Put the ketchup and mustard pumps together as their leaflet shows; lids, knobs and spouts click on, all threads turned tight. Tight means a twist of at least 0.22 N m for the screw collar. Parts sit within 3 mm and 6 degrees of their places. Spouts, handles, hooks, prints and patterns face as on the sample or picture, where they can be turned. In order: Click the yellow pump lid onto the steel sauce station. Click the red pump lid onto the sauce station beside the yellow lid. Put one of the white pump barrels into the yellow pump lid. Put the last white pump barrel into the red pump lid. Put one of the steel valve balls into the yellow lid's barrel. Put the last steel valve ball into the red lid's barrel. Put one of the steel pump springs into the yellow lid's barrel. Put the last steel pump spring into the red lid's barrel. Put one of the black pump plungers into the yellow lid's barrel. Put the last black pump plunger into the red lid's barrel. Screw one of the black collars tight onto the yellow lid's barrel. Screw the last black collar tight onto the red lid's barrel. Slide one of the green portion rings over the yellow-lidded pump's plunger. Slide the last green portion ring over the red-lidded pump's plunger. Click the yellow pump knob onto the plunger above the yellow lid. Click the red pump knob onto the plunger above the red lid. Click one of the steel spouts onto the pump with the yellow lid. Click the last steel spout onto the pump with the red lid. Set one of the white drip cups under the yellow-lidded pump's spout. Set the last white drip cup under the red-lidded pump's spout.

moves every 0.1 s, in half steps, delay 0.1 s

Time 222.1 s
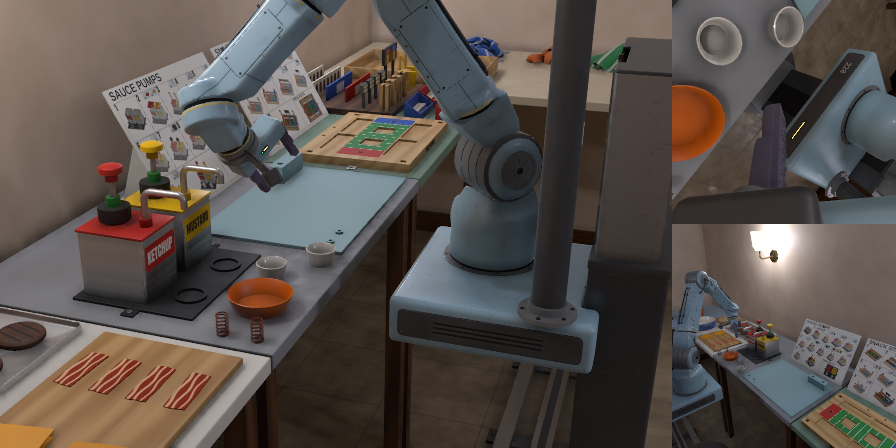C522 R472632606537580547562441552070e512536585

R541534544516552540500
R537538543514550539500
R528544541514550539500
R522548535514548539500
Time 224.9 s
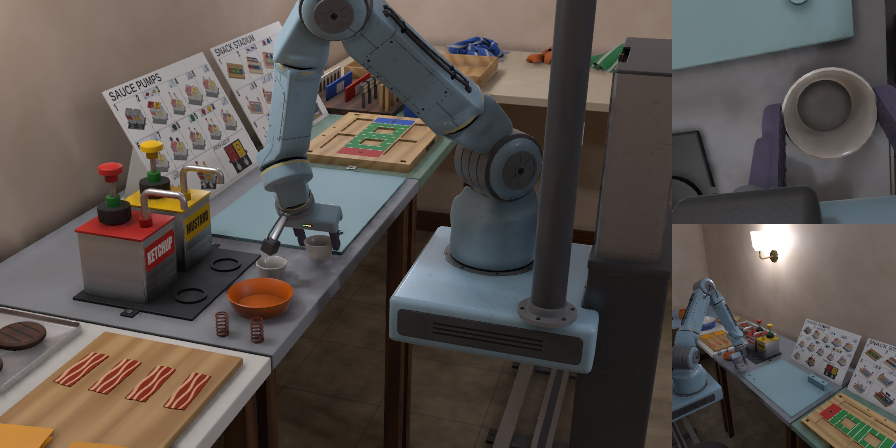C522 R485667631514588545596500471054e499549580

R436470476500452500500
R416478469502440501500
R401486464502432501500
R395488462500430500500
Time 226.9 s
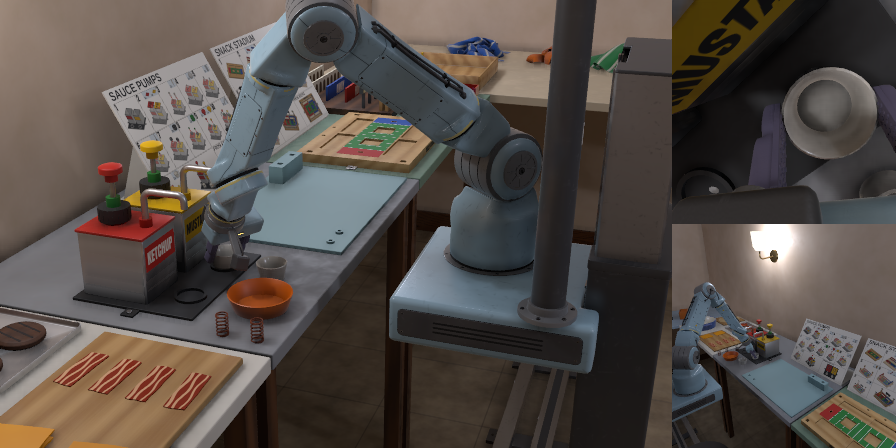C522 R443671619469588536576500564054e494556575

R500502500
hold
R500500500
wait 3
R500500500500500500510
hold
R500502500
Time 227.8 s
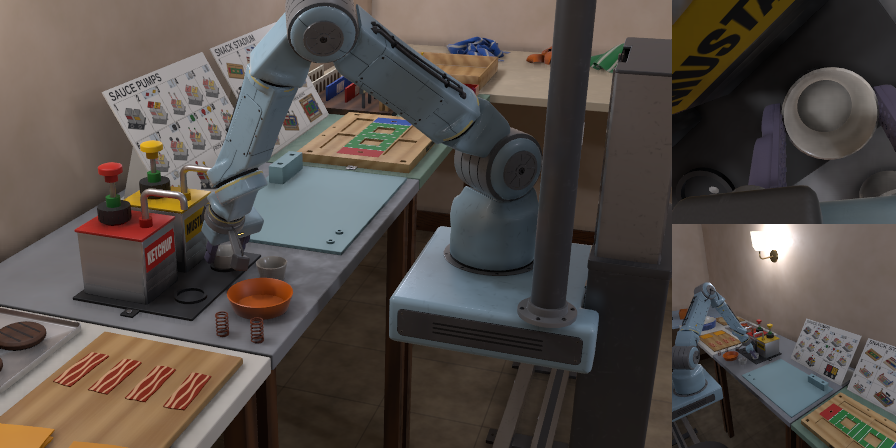C522 R443671618469588536576500565058e494556575

hold
hold
R502490494
R508476488
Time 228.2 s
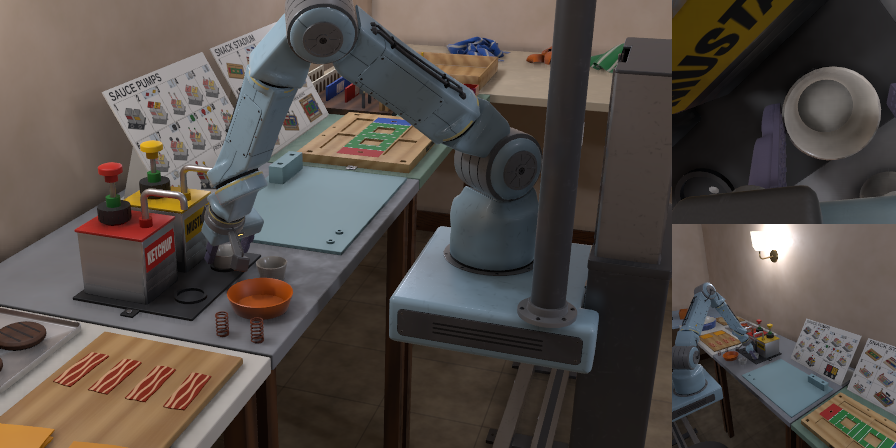C522 R443671618469588536576500565064e494556575

R520464483
R535460480501500498506
R548464475
R556472472
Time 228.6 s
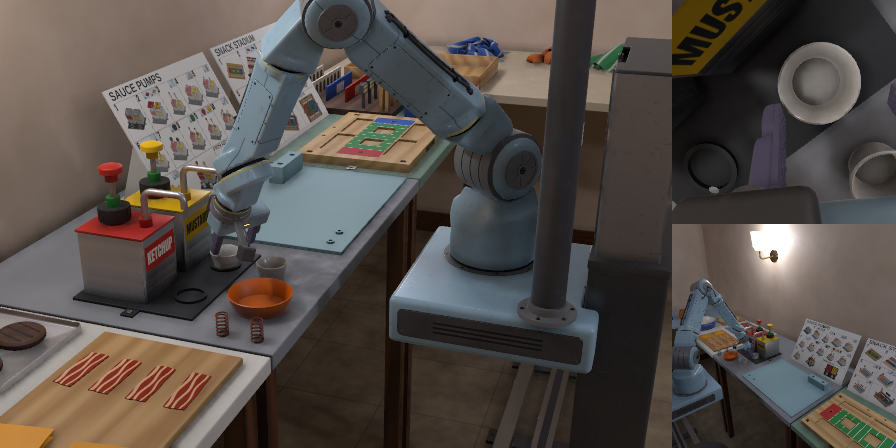C522 R447664615470588536576500565068e500550574

R561482466
R564492463
R561500463
R553504469
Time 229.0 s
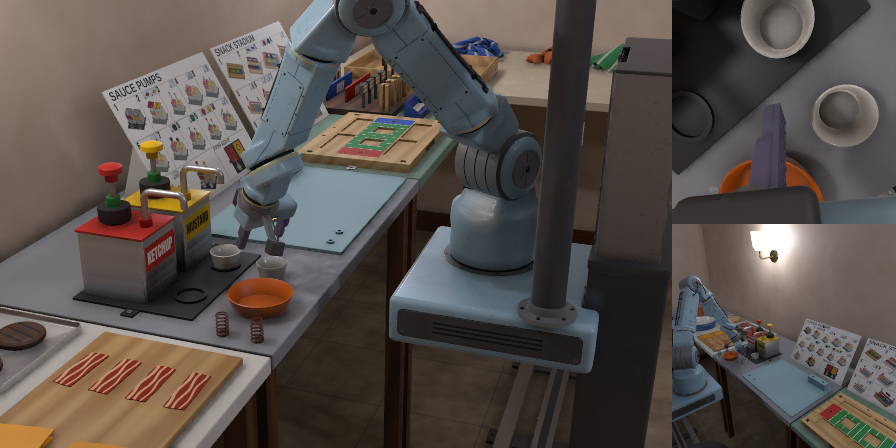C522 R460660608470588536576500565070e511545565

R531512482498500499500
R511518496
R500514503
hold
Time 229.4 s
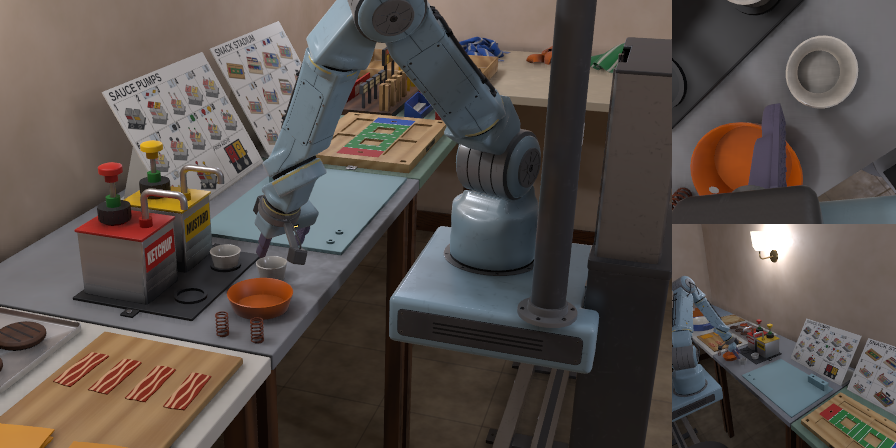C522 R468662604470588536576500565070e515546559

hold
hold
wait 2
R500500497
hold
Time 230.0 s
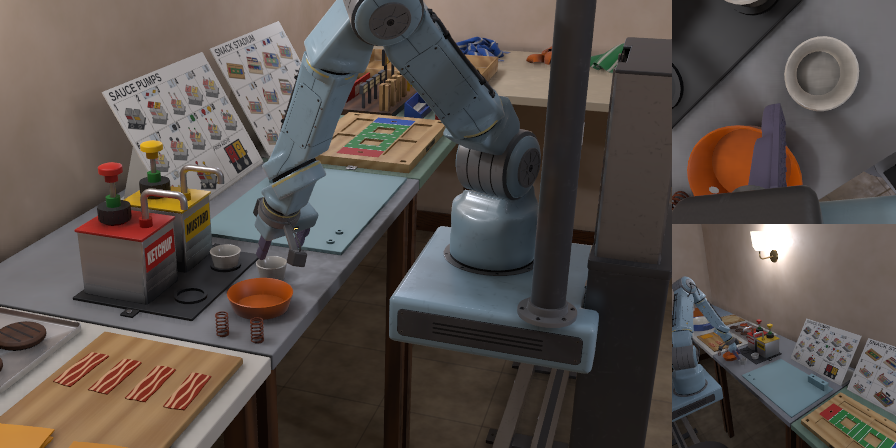C522 R468662604470588536576500564070e515547558

hold
hold
R495512506
R491524511
R487534515
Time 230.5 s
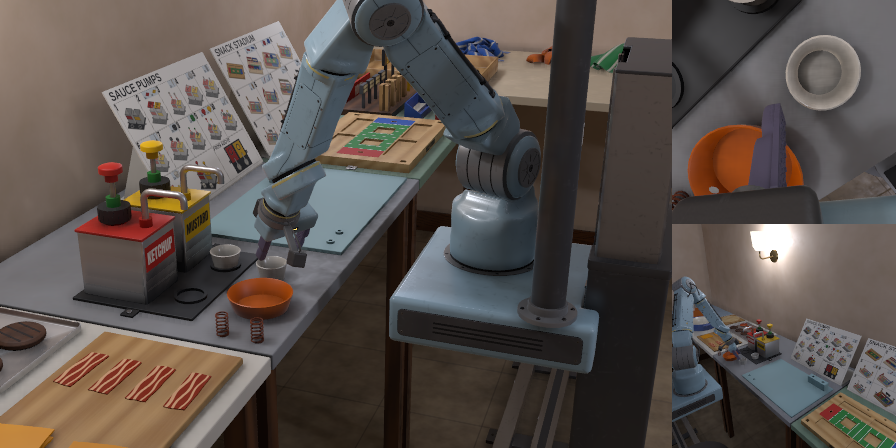C522 R467663604470588536576500565070e514548558

R487538518
R490532515
R495522512
R499510507
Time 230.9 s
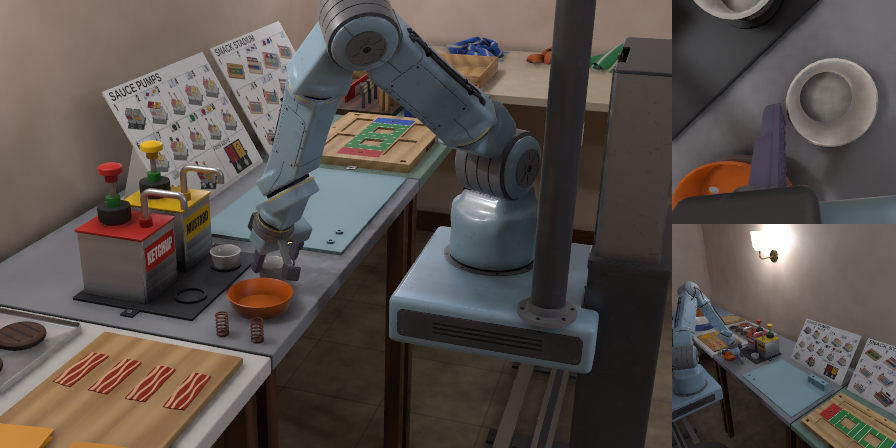C522 R465671608470588536576500565070e506555556

hold
hold
R501500498500500500482
hold
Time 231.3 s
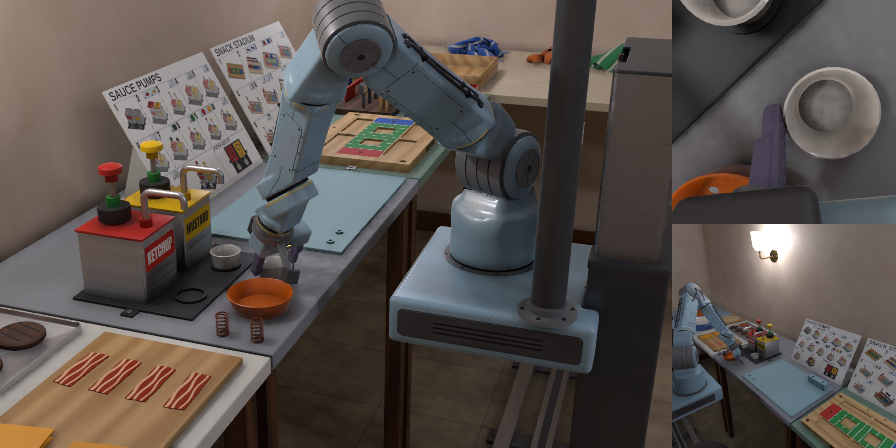C522 R464672609470588536576500565070e505557556

R500500500
hold
R498498499
R497486497
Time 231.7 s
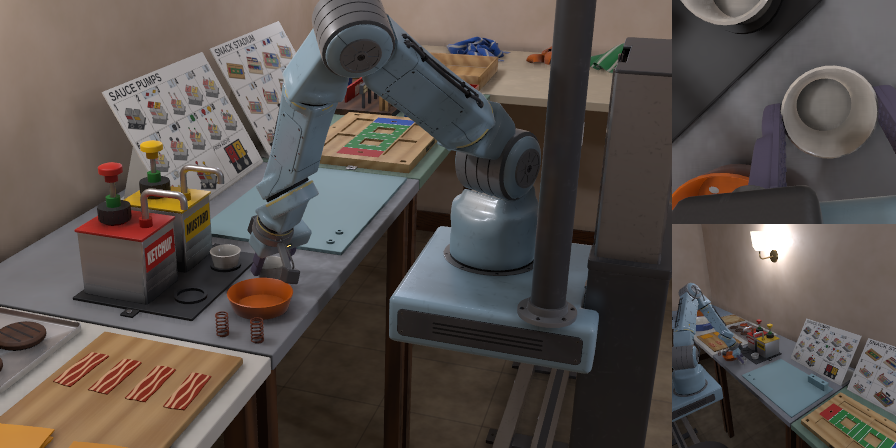C522 R464672609470588536576500565054e505557556

R490474494
R470472479
R446476464
R429482451502500501500
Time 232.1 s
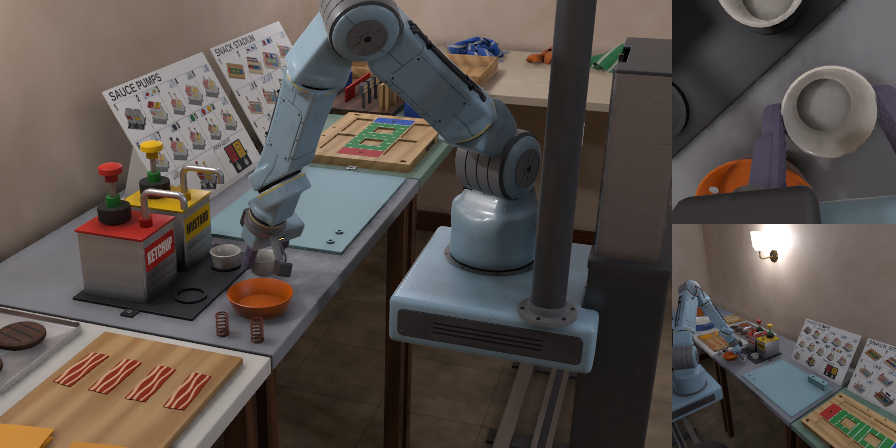C522 R460667605470589536576500565054e507552559

R420486446e482496530
R415486442e474502533
R417486446
R427494453
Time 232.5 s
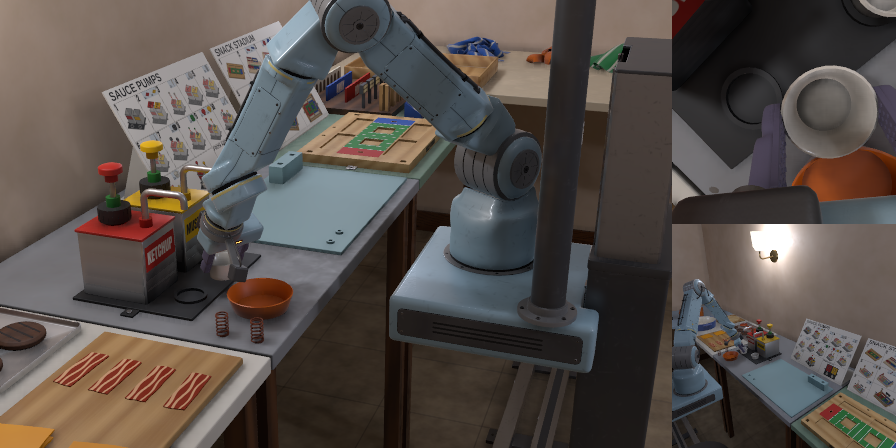C522 R443664594470588536576500564054e504551566

R439502466
R461512484
R483520496
hold
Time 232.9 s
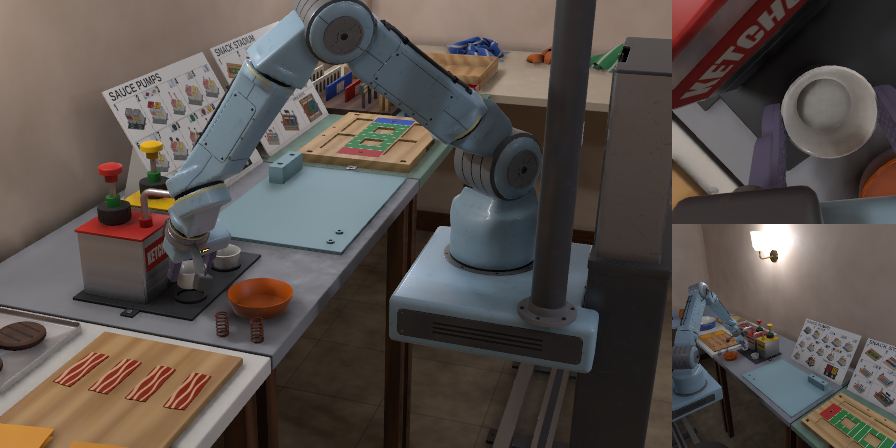C522 R432666587470588536576500565054e498555567

hold
R502500501
R500502500500502500500
R500500500
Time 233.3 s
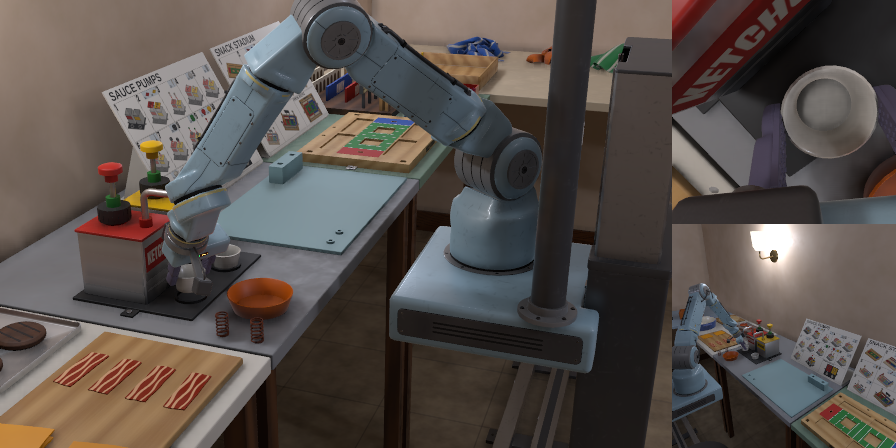C522 R432667588470588536576500565054e497557567

hold
hold
hold
R500510500
R500520500
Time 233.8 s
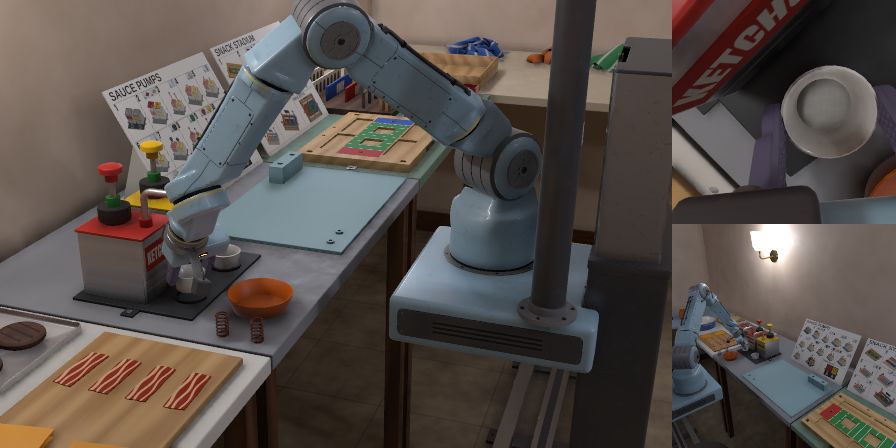C522 R431667588470588536577500564054e497557567

R500522500
R500518500
R500510500
hold
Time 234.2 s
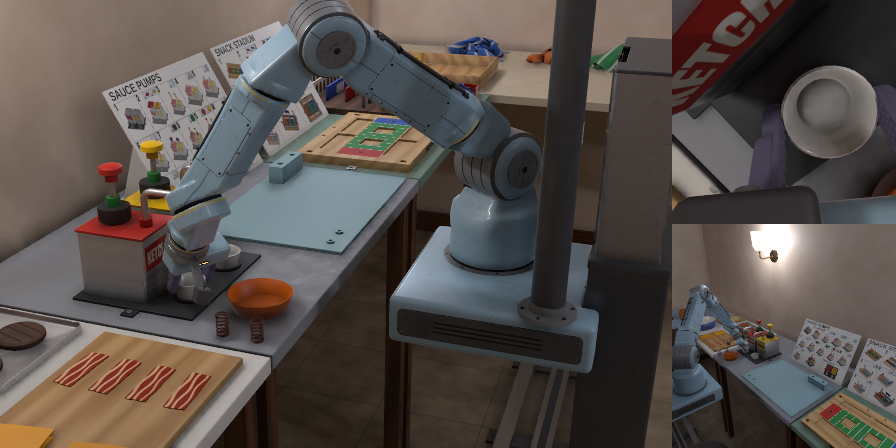C522 R432671588470588536577500564054e496560565

hold
R500502500500500500510
hold
hold
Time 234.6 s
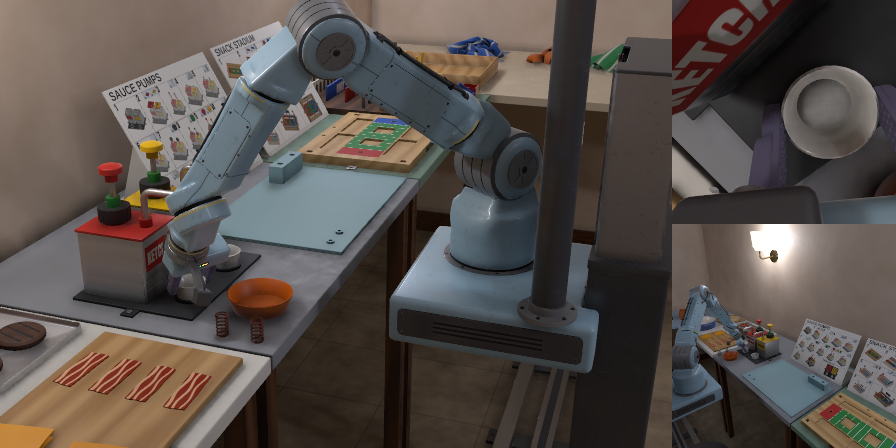C522 R432671588470588536577500564058e495560565

hold
R502492494
R508478488
R521460476500500500508
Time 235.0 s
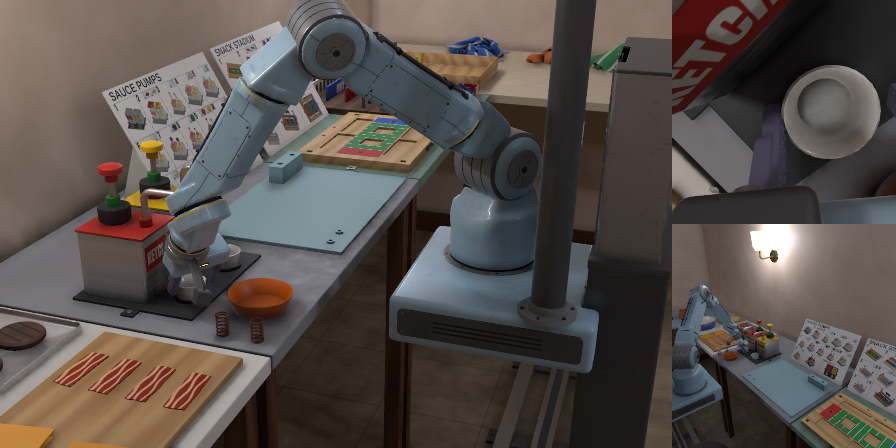C522 R432671587470588536577500564064e496560565

R537446466
R548440460
R554440457
R546450463
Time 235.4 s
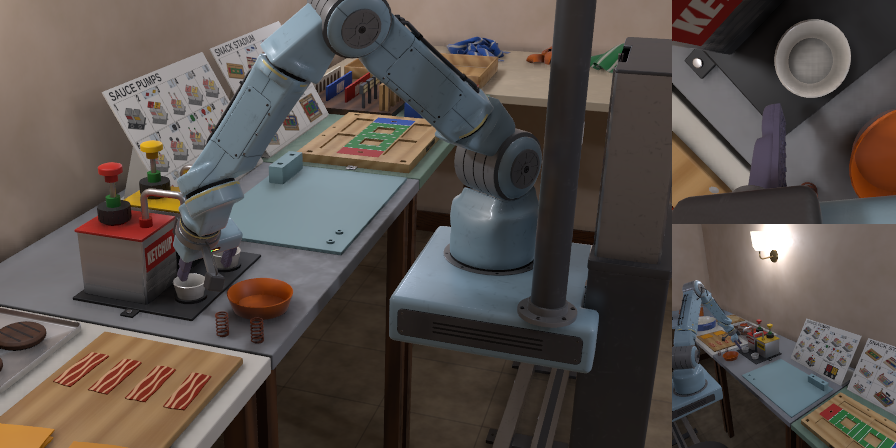C522 R439660581470588536577500564072e505551563

R532466472
R517482486
hold
hold
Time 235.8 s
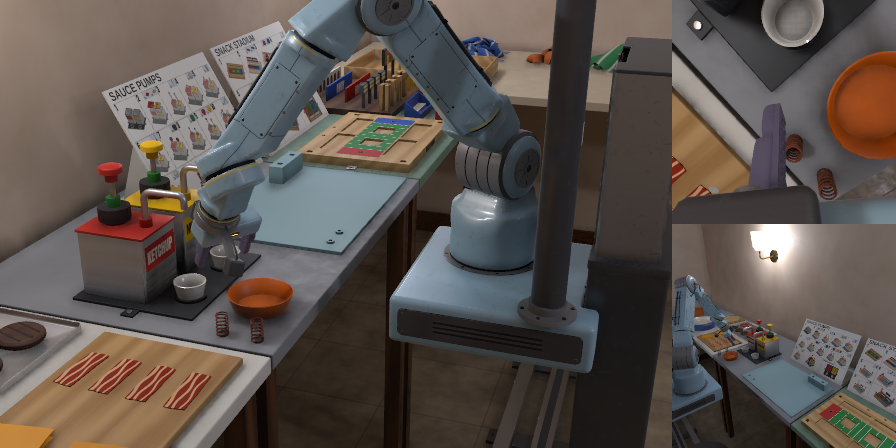C522 R446652574470588536577500564072e514544563

hold
R500500500
hold
hold
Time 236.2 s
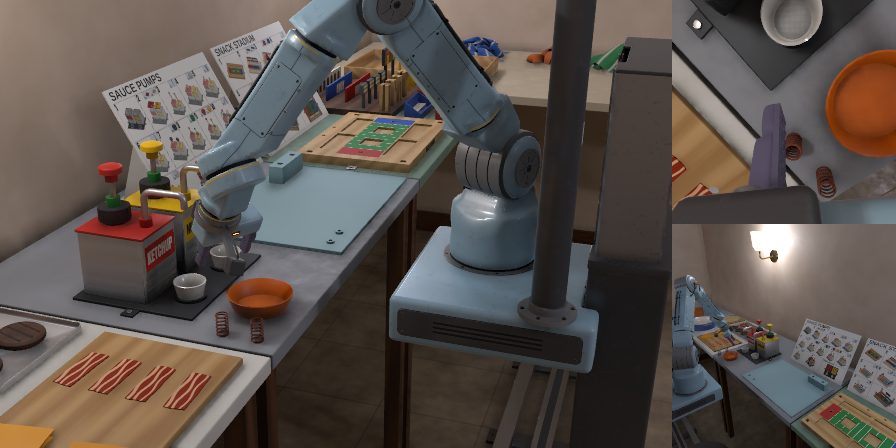C522 R446652575470588537577500564072e514544563

hold
hold
hold
hold
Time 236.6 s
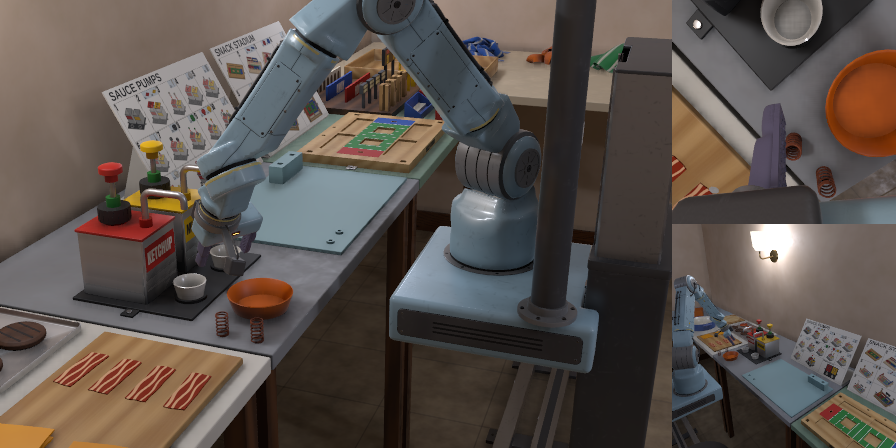C522 R446652575470588537577500564072e514544563

hold
hold
hold
hold
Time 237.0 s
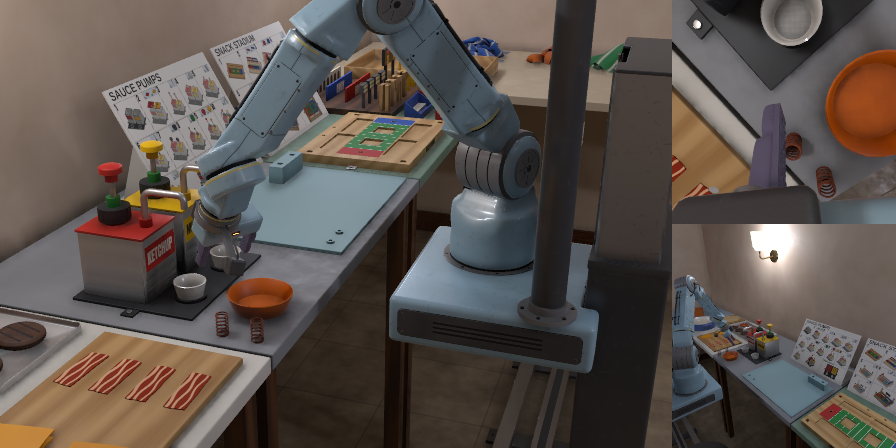C522 R446652575470588537577500564072e514544563

done
